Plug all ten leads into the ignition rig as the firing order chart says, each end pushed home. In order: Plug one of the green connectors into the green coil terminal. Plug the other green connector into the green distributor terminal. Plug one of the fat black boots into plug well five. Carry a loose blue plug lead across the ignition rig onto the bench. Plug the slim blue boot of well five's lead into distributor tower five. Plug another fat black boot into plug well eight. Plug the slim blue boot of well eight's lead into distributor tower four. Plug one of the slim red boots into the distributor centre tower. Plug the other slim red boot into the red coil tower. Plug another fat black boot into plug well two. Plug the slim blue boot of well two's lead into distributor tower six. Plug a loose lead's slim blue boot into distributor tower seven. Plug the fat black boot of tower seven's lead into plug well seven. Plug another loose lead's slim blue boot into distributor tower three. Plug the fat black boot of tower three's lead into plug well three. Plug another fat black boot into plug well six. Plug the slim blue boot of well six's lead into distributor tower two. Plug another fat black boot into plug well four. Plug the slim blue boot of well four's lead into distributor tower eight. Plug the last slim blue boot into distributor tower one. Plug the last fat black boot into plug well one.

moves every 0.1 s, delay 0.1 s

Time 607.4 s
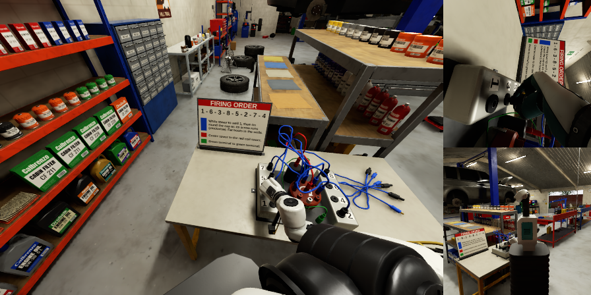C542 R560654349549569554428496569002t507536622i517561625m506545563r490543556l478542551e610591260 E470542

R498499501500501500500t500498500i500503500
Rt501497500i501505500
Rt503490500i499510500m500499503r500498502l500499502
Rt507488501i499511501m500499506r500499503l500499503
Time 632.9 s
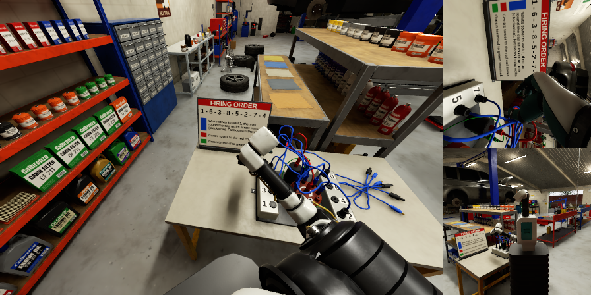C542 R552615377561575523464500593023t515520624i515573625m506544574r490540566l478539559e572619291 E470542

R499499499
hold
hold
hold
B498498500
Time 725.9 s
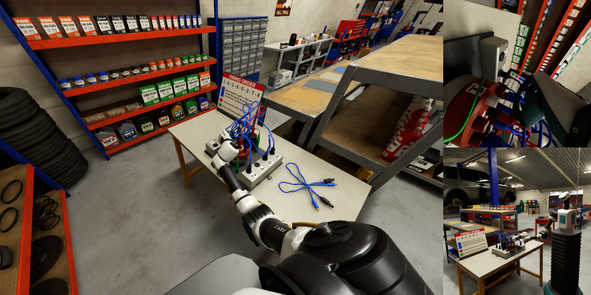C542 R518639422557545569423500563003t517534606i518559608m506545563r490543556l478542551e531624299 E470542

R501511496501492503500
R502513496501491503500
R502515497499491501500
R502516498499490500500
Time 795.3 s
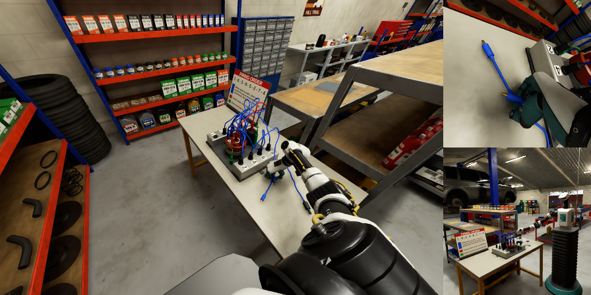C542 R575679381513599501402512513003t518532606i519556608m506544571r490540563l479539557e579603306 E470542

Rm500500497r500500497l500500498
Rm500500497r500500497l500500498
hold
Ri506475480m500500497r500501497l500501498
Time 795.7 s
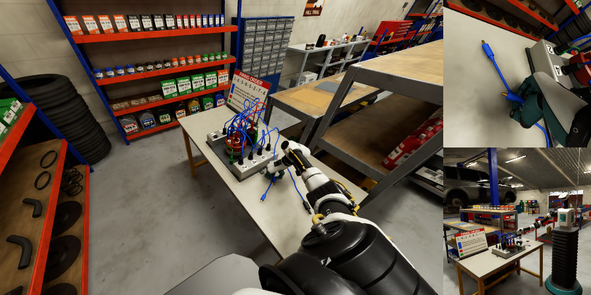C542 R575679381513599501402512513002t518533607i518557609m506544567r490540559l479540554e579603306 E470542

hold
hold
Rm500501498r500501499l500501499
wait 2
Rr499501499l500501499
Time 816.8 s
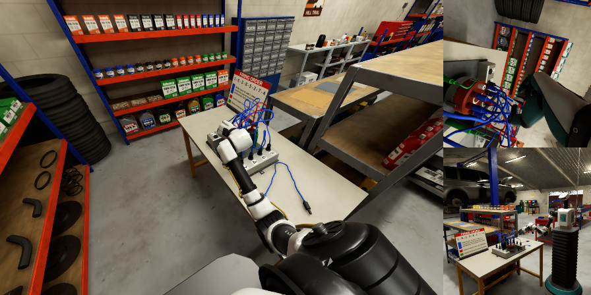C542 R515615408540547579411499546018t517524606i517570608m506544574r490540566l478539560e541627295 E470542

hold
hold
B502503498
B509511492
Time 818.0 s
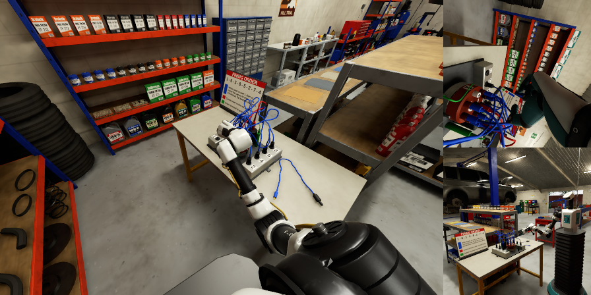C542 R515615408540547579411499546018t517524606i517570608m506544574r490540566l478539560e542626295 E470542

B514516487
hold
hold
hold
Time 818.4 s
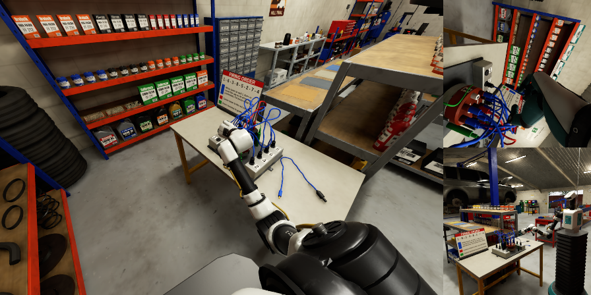C542 R516615408540547579411499546018t517524606i517570608m506544574r490540566l478539560e544627294 E470542

hold
hold
hold
hold
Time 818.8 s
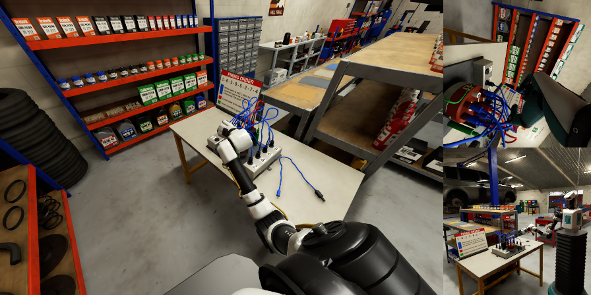C542 R514615408540547579411499546018t517524606i517570608m506544574r490540566l478539560e540627295 E470542

hold
hold
hold
R503498493496500501500
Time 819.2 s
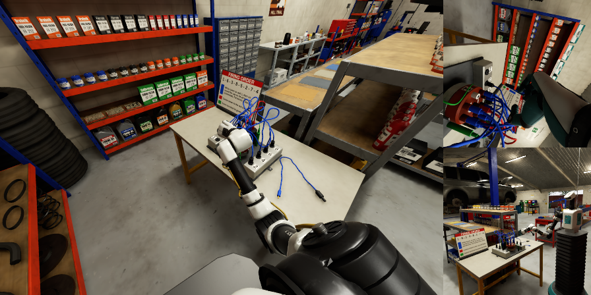C542 R515615408540547579411499546018t517524606i517570608m506544574r490540566l478539560e541627295 E470542

R507499487491500501500
R512505480486500502500
R516512476482500502500
R519517471480500502500
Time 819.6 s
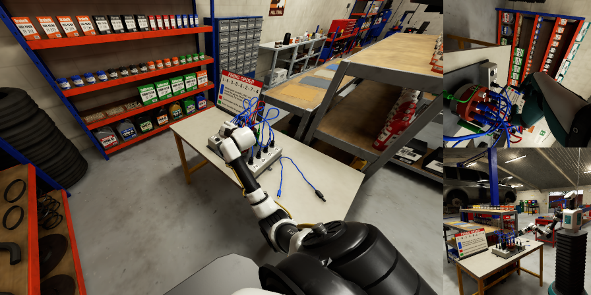C542 R518617402539559571411503545018t517524606i517570608m506544574r490540566l478539560e549625296 E470542

R519518469480500501500
R519517467479499501500
R518516467479498501500
R519516467479498501500
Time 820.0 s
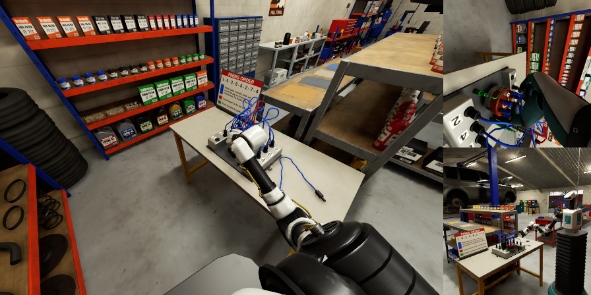C542 R526626389536577553410514542018t517524606i517570608m506544574r490540566l478539560e565621295 E470542

R519516468480498501500
R519516469480498501500
R518517470479498502500
R519518472479499502500
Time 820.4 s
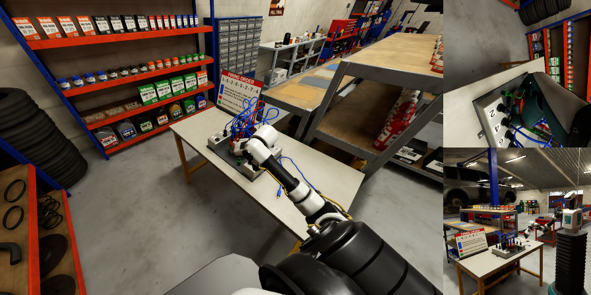C542 R533633375534589530409523534018t517524606i517570608m506544574r490540566l478539560e585608294 E470542

R520518475479500502500
R523520477479501501500
R526522479480501502500
R531524482480502503500
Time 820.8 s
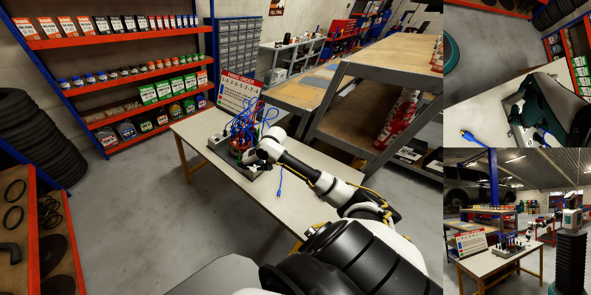C542 R542642364532595504408530526018t517524606i517570608m506544574r490540566l478539560e598593295 E470542

R536525485480503503500
R541525489482504506500
R546524493484506508500
R549520500487508511500
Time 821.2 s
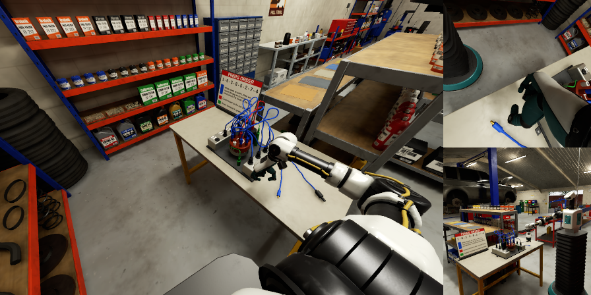C542 R557653357525594477407530522018t517524606i517570608m506544574r490540566l478539560e603583295 E470542

R547516506490510513500
R541510512494513514500
R533506515497514513500
R525506517499514513500
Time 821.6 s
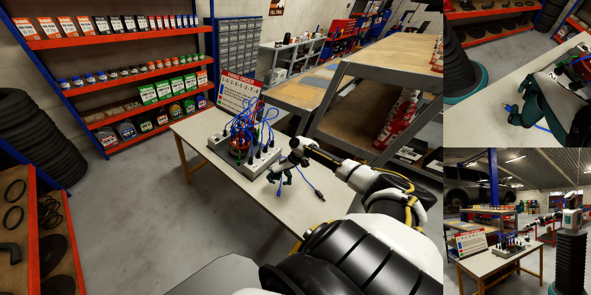C542 R575659360502593464407515534018t517524606i517570608m506544574r490540566l478539560e601585297 E470542

R517511515500513513500
R507517509500509510500
R500520502500505506500
R496514498
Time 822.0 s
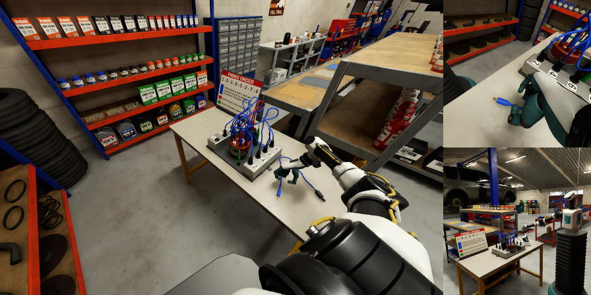C542 R580665365481592465412501548018t517524606i517570608m506544574r490540566l478539560e592593301 E470542

hold
hold
hold
hold
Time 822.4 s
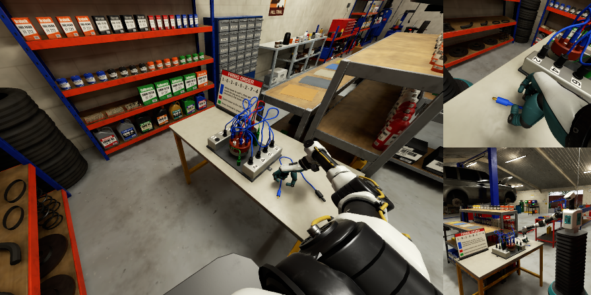C542 R580668365480591465413500549018t517524606i517570608m506544574r490540566l478539560e592594301 E470542

hold
hold
R498497499
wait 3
R497503495500498500500
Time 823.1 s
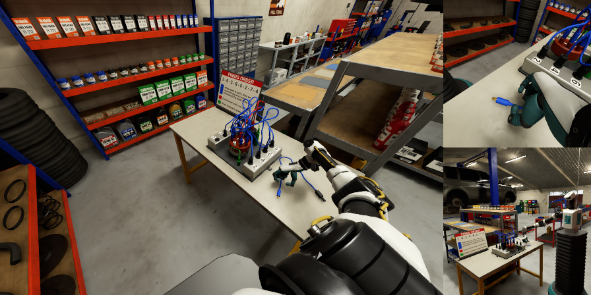C542 R579668365480592465413500549018t517524606i517570608m506544574r490540566l478539560e592594301 E470542

R494509491500496500500
R492514488500496500500
R493515487500497499500
R493516488500498499500
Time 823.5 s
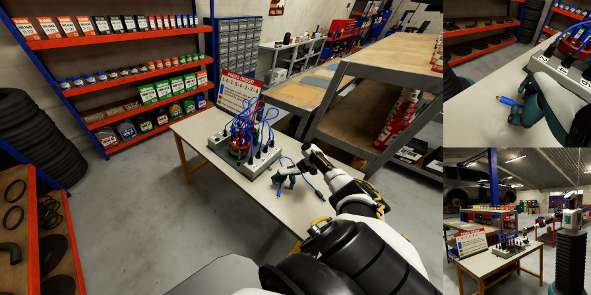C542 R577673361482592464411500545018t517524606i517570608m506544574r490540566l478539560e591597300 E470542

R494517489
R495514492
R497510494
R498504497500500500500
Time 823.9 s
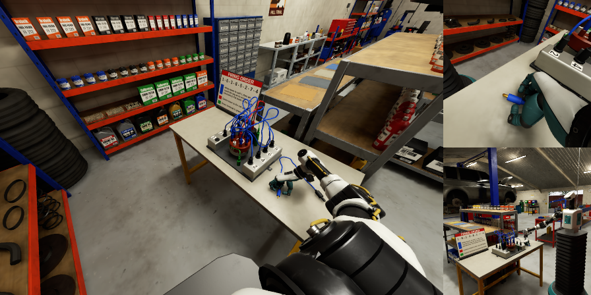C542 R576680358483592464410500544018t517524606i517570608m506544574r490540566l478539560e589601299 E470542

hold
hold
Rt500505500i500495500
hold
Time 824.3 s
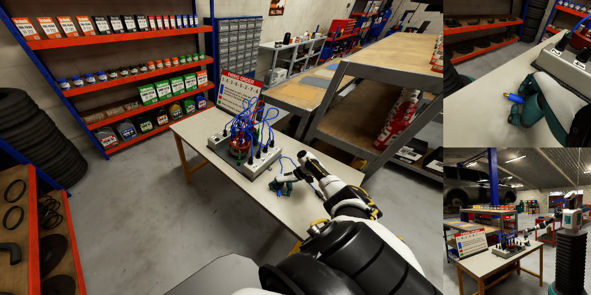C542 R576680358482591464410500544017t517524606i517569608m506544574r490540566l478539560e588601299 E470542

Ri501495500
Ri501495500
Rt500501500i501495500
Rt500501500i500495500
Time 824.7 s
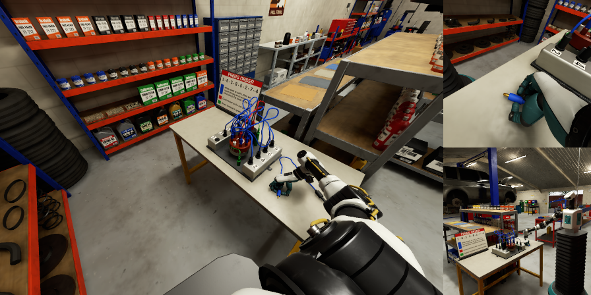C542 R576680358482591464410500544009t517529606i518563608m506544574r490540566l478539560e588601299 E470542

Rt500503500i500495500
Rt500504500i500495500
Rt500504500i500495500
Rt501508496i502492495m500500499r500500499l501500499
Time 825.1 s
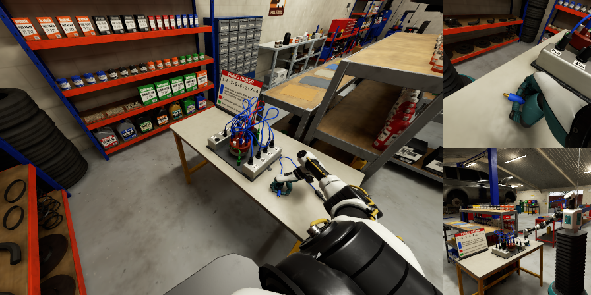C542 R576680358482591464410500544005t517531607i518559609m506544574r490540566l478539560e588601299 E470542

R499499498t502516491i504484489m500500497r500500497l501500497
Rt503523485i505478482
Rt503522487i505479484m500500497r500500497l501500497
Rt503524485i505477483m500500497r500500497l501500497
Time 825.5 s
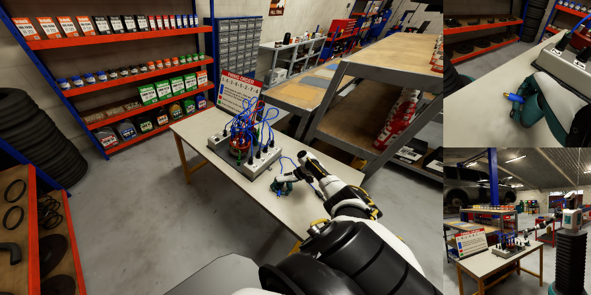C542 R576681358482591464410500544003t518533606i518558608m507544571r490540563l479539557e588601299 E470542

Rm500500497
Rm500500497r500500497l500500498
Ri505476482m500500497r500500497l500500498
hold
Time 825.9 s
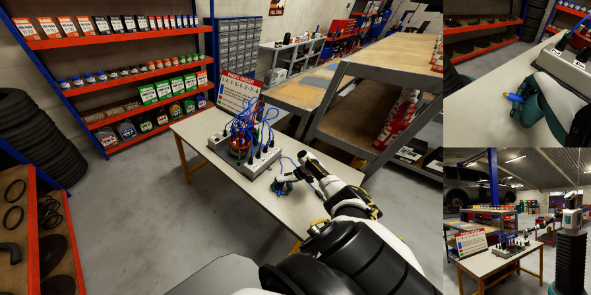C542 R576680358482591464410500544002t518533606i519559609m507544567r490540560l479540554e588601299 E470542

Rm500500497r500501498l500501498
hold
hold
Rm500501498r500501499l500501499
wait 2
R493488497499497500500r499501499l500501499
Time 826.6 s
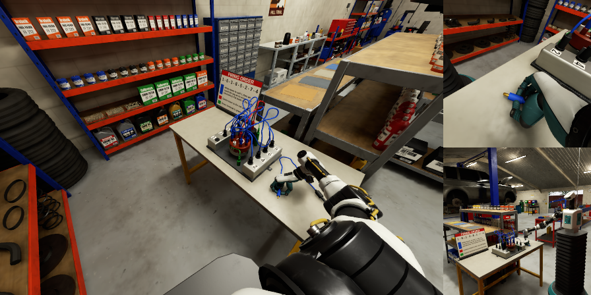C542 R576680358482591464410500544003t518534606i518559609m507545563r490541557l478541552e588601299 E470542

R487476496499493501500
R480462496498489501500
R473456496497488501500r500502499
R464456499499490500500
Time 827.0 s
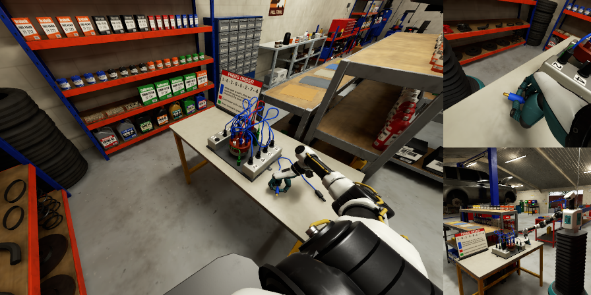C542 R569668357486590459405500532003t518534606i518559609m507545563r490542556l478542551e593596298 E470542

R458461502501494500500
R454466504503497500500
R453469506504499499500
R452471508505500499500
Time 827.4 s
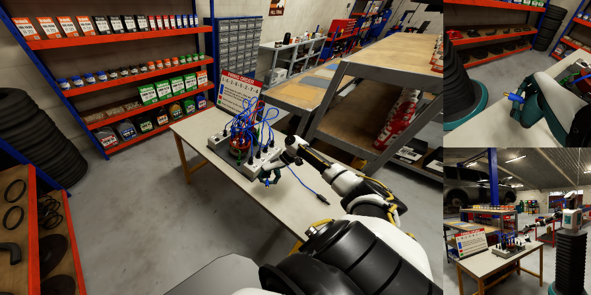C542 R551654359490592462403501526003t518534607i518559609m507545563r490543556l478542551e595593298 E470542

R453473509507502499500
R459478509511505497500
R465482508515508495500
R470485507516509495500
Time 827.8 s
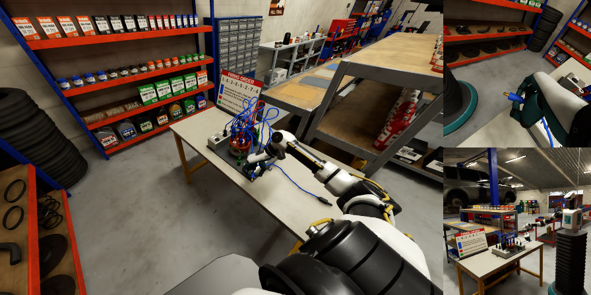C542 R535646364493597475405501532003t518534606i518559609m507545563r490543556l478542551e595594298 E470542

R471485507517509495500
R472487508516509494500
R473487510516509494500
R475488513516509493500
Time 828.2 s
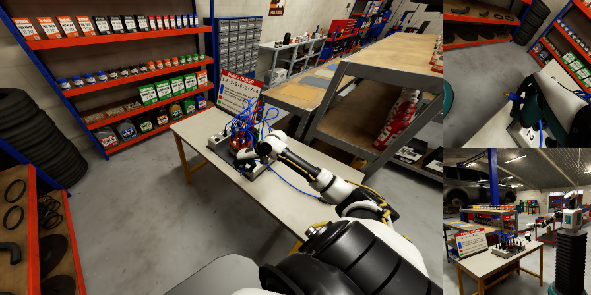C542 R524640369499600498410500544003t518534606i518559609m507545563r490543556l478542551e591602295 E470542

R478489515516509492500
R481490515516508491500
R483491514517507490500
R486493514517506489500
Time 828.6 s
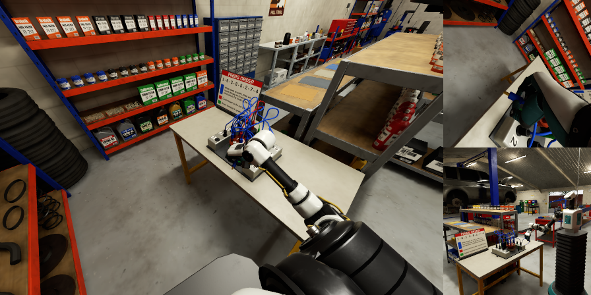C542 R517636376512597520416499554003t518534606i518558609m507545563r490543556l478542551e571619292 E470542

R487494515516505488500
R488494516515505488500
R489494517515506488500
R491495518516506487500
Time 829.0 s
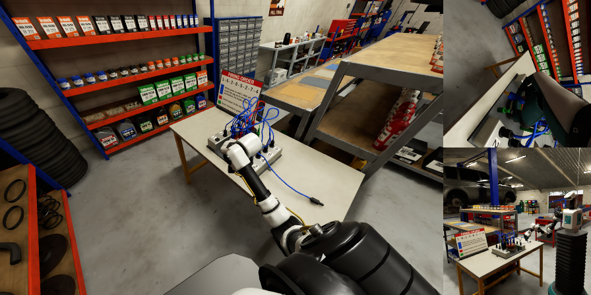C542 R514634383528588538421499561003t518534606i518558609m507545563r490543556l478542551e547629289 E470542

R492497519515505487500
R493498520515505487500
R495498522515505486500
R497499531514505485500
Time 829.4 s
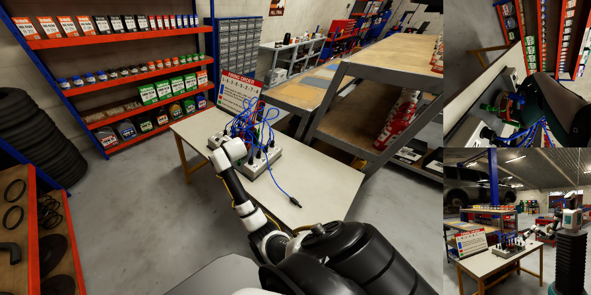C542 R512632393546573551426499567003t519534606i518558609m507545563r490543556l478542551e531630287 E470542

R500500541514505485500
R504502548514505486500
R509505549513505486500
R516506547510504489500
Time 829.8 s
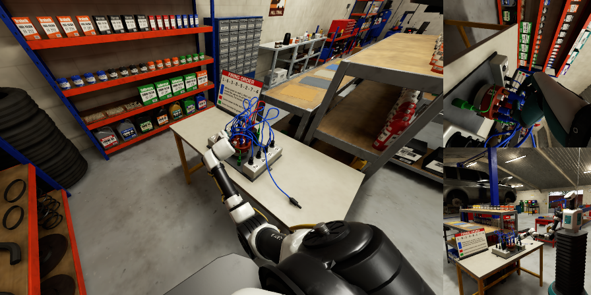C542 R515632411563552558432501573002t519534606i518558609m507545563r490543556l478542551e526626295 E470542

R520507544507502492500
R522505533504500495500
R520503521
R513501509
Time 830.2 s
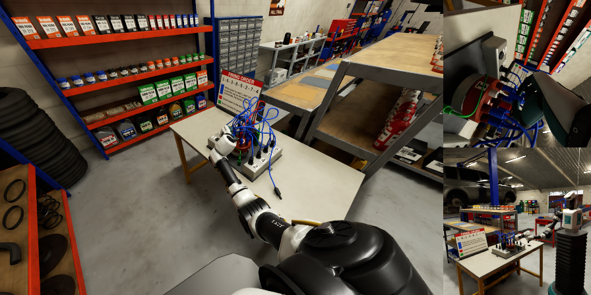C542 R523634425568543560433502574002t519534606i518558609m507545563r490543556l478542551e529620304 E470542

R505499502500500500500
R500499499
hold
hold
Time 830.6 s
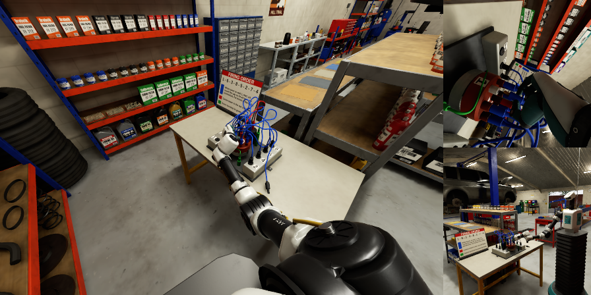C542 R524635426568543560433502575002t519534606i518558609m507545563r490543556l478542551e529620305 E470542

hold
hold
Rt501522486i505476481
hold
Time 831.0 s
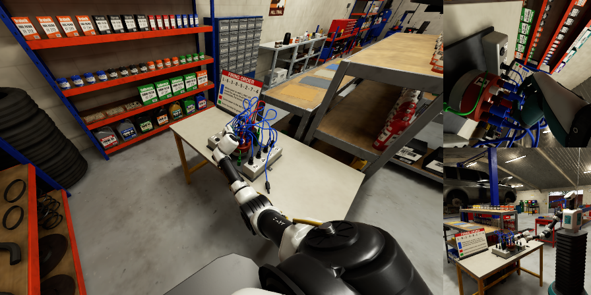C542 R524635426568543560433502574002t519534606i518558609m507545563r490543556l478542551e529620305 E470542

hold
hold
hold
hold
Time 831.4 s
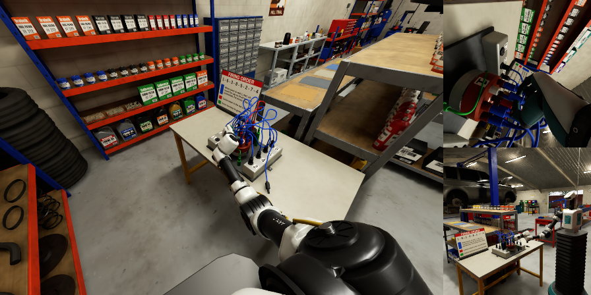C542 R524635426568543560433502574002t518534606i519558609m507545563r490543556l478542551e529620305 E470542

hold
hold
hold
hold
hold
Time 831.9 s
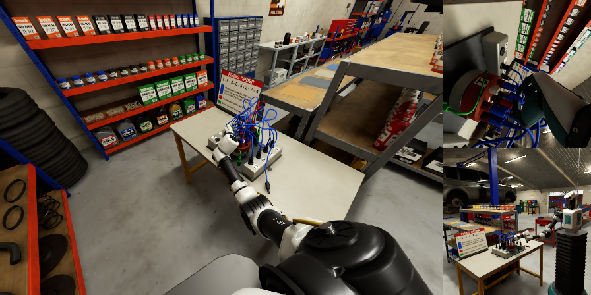C542 R524635426568543560433502574002t518534606i519558609m507545563r490543556l478542551e529620305 E470542

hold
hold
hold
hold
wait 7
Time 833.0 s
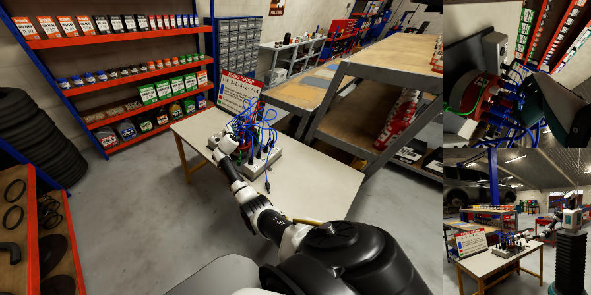C542 R524635426568543560433502574002t518534606i519558609m507545563r490543556l478542551e529620305 E470542

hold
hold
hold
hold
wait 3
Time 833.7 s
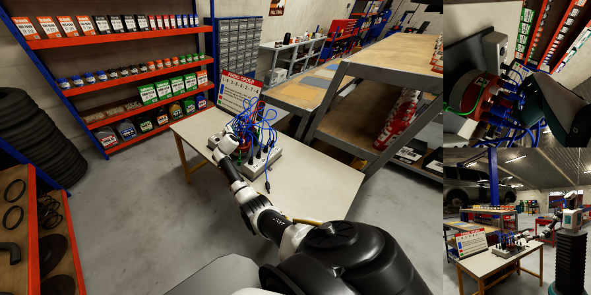C542 R524635426568543560433502574002t518534606i519558609m507545563r490543556l478542551e529620305 E470542

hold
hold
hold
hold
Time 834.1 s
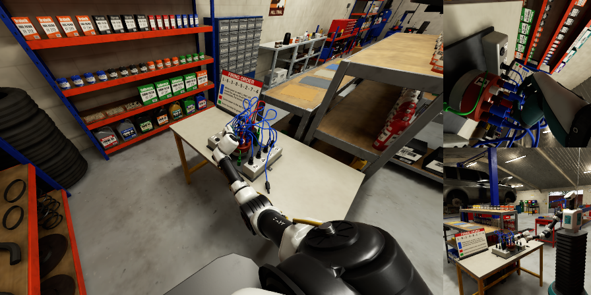C542 R524635426568543560433502574002t518534606i519558609m507545563r490543556l478542551e529620305 E470542

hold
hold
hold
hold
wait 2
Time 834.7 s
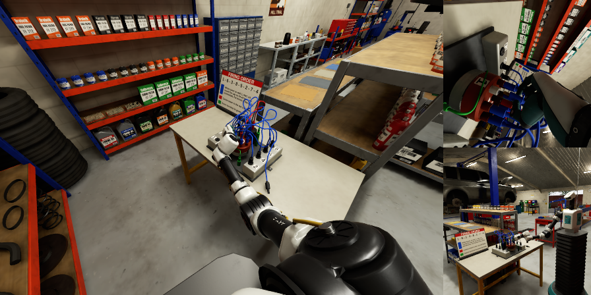C542 R524635426568543560433502574002t518534606i519558609m507545563r490543556l478542551e529620305 E470542

Ri505476480
hold
hold
hold
hold
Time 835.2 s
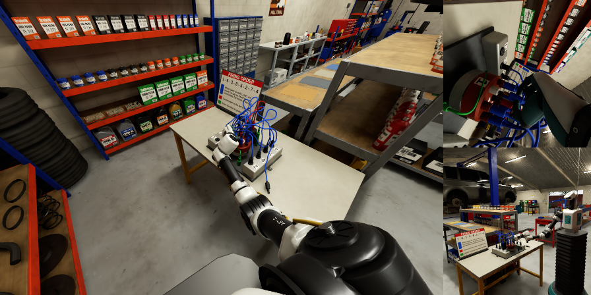C542 R524635426568543560433502574002t518534606i519558609m507545563r490543556l478542551e529620305 E470542

hold
hold
hold
hold
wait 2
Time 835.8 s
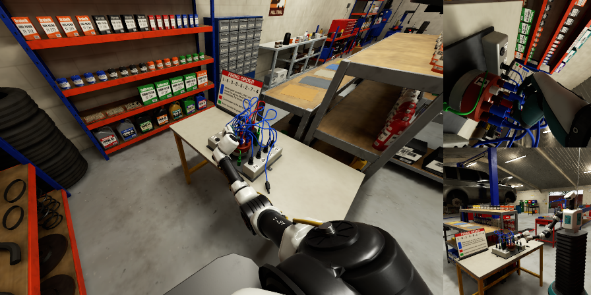C542 R524635426568543560433502574002t518534606i519558609m507545563r490543556l478542551e529620305 E470542

hold
hold
hold
hold
hold
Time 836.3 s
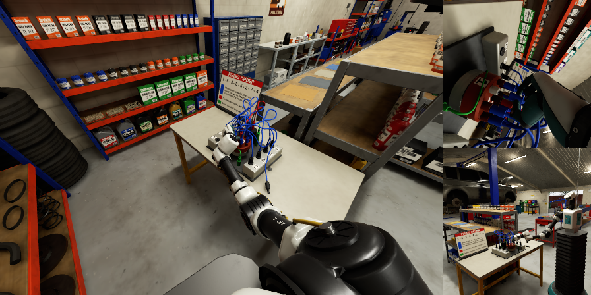C542 R524635426568543560433502574002t518534606i519558609m507545563r490543556l478542551e529620305 E470542

hold
hold
hold
hold
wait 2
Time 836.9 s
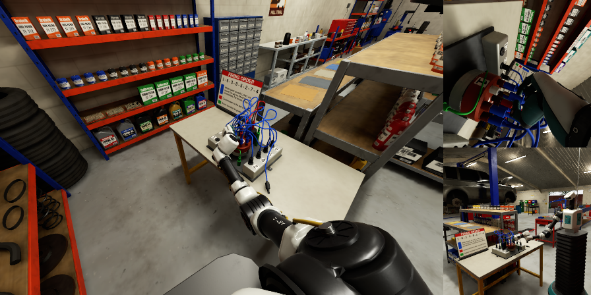C542 R524635426568543560433502574002t518534606i519558609m507545563r490543556l478542551e529620305 E470542

Rt502521488
hold
hold
hold
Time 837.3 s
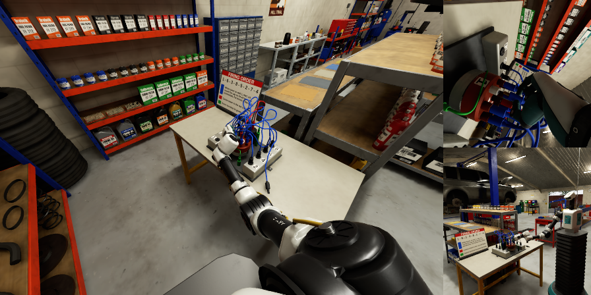C542 R524635426568543560433502574002t518534606i519558609m507545563r490543556l478542551e529620305 E470542

hold
hold
hold
hold
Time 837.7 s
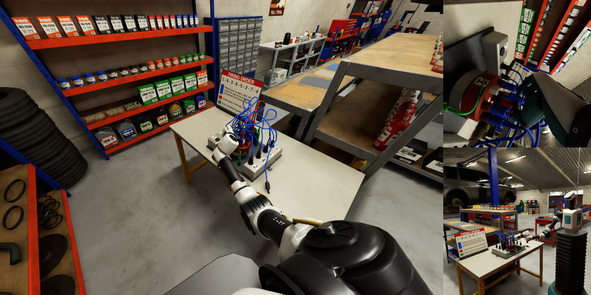C542 R524635426568543560433502574002t518534606i519558609m507545563r490543556l478542551e529620305 E470542

hold
hold
hold
hold
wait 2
